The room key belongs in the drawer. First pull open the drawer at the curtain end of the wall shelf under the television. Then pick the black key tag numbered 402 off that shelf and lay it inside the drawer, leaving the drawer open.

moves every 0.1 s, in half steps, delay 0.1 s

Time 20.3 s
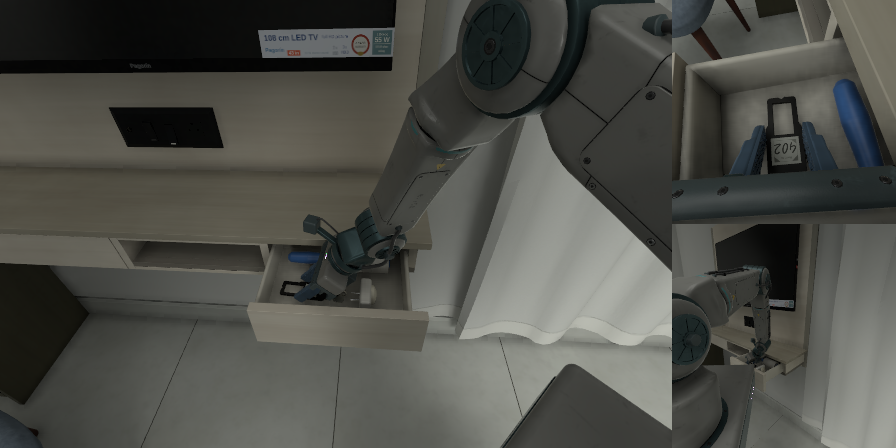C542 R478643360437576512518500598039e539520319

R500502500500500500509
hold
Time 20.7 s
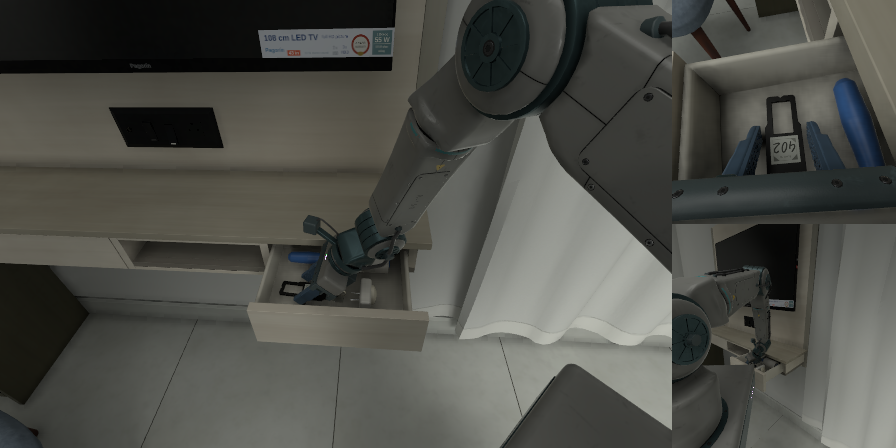C542 R478643360437576512518500598048e539520320

R500488500
R500478500
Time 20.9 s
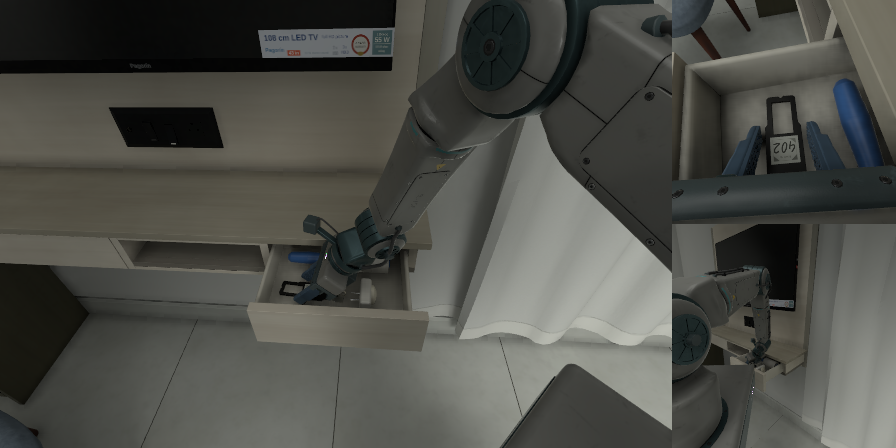C542 R478643360437576512518500598048e539520320

R500456500
R500434500
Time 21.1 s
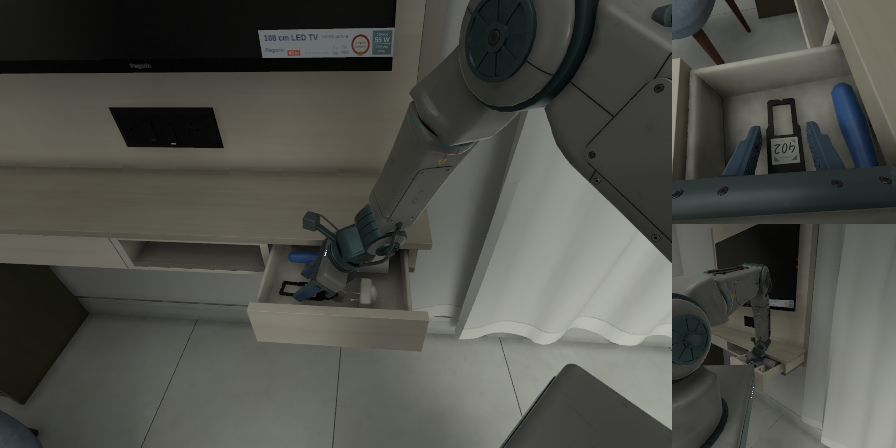C542 R478641360437576512518500598048e539518319

R503416500501500501500
R507408496501500504500
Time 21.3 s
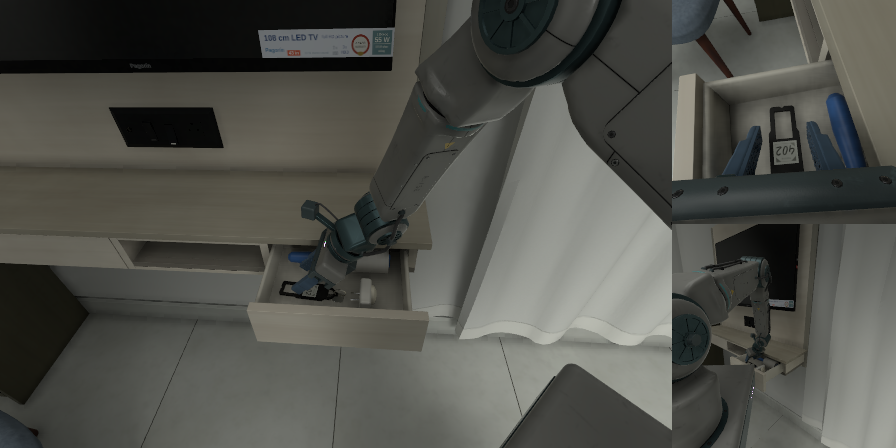C542 R478635360437576512518500598048e540513317

R515404490503500511500e528428471
R522404483502500518532
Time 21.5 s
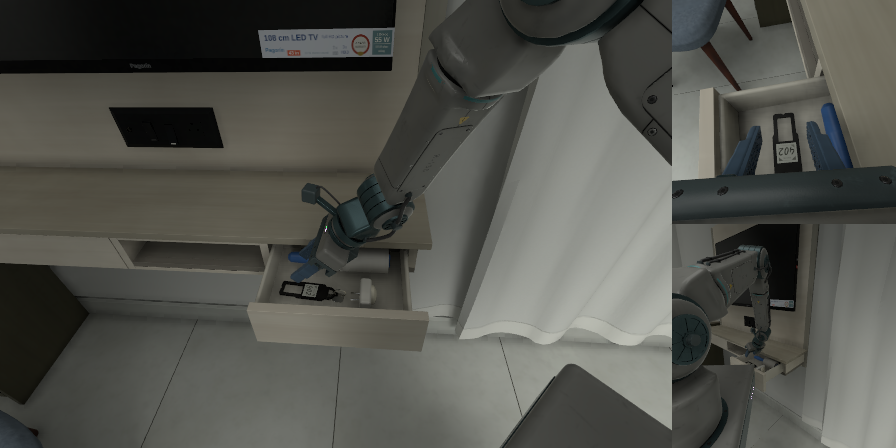C542 R479624360435575512518500598048e542506315

R528414480503500523500
R528426480505500524500
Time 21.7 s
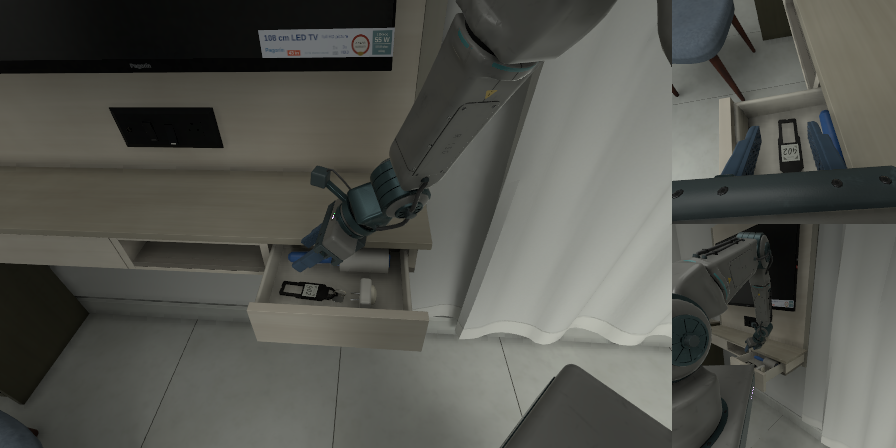C542 R482614358430570513519500598065e545499312

R521448484503500520500
R513466490502500513500
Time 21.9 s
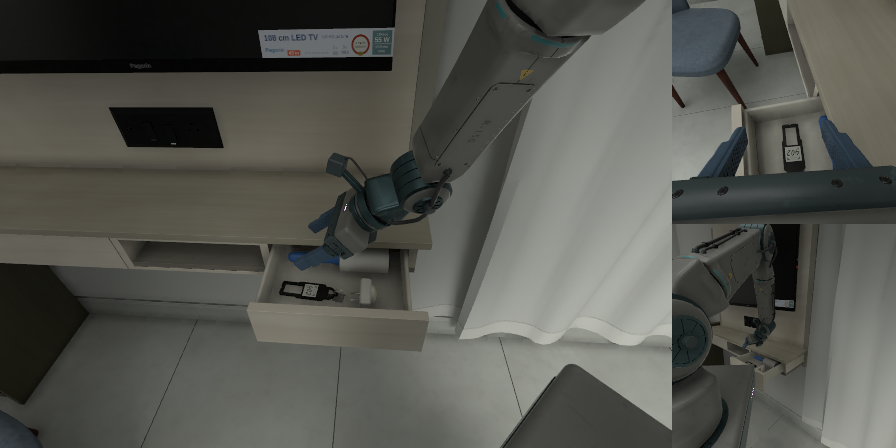C542 R484607356425564515519500598080e551494310

R506484494
hold
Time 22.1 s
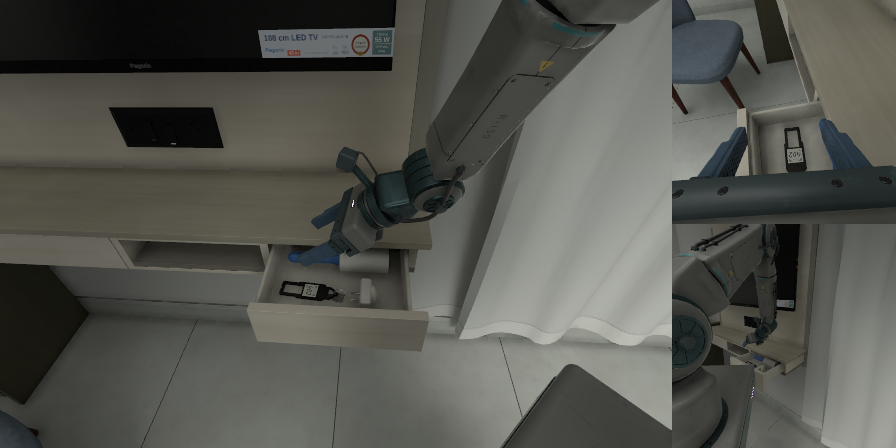C542 R485605355423562515519500598080e553492310

hold
hold
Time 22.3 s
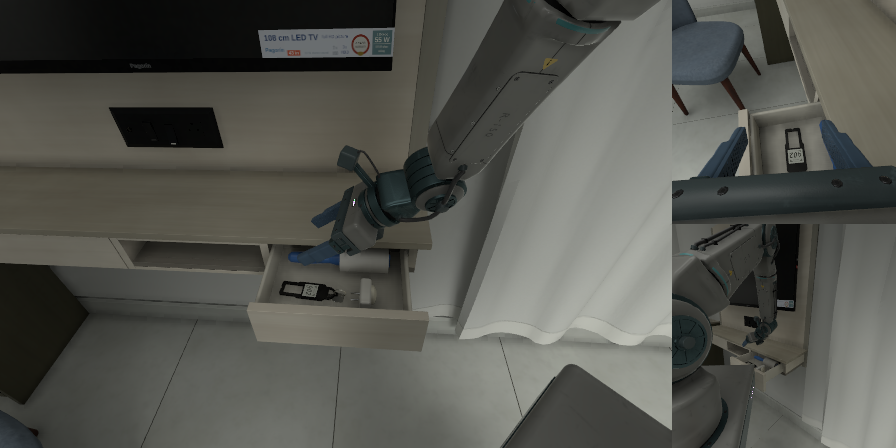C542 R486604355422561515519500598080e554491309

hold
hold
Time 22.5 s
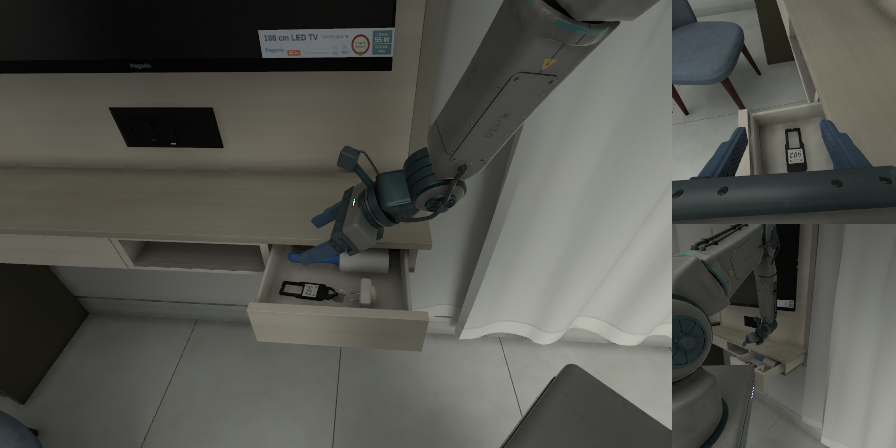C542 R485604355422561515519500598080e554491309

hold
hold
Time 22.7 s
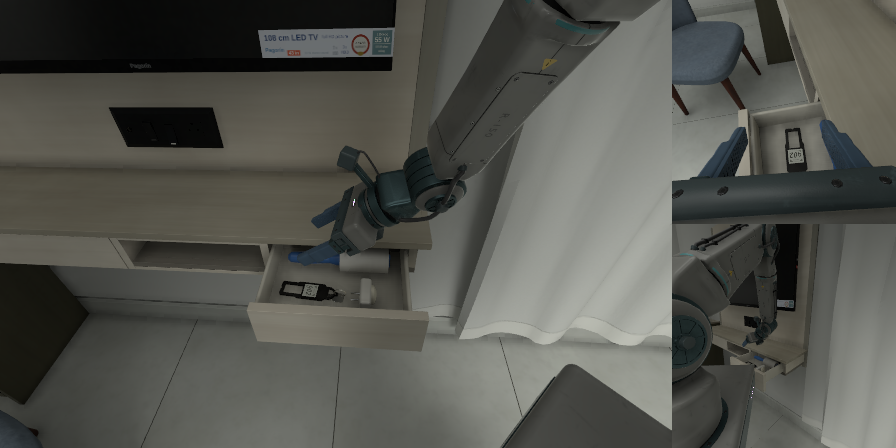C542 R485604355422561515519500598080e554491309

R500500500
hold
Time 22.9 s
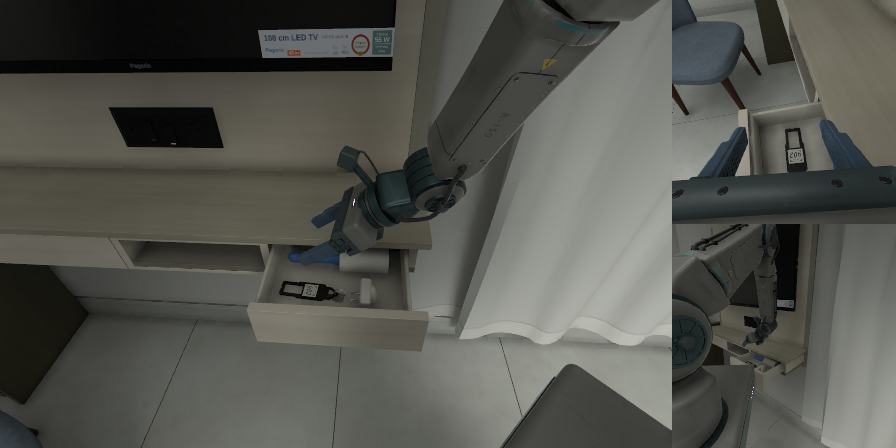C542 R485604355423561515519500598080e554491309

done
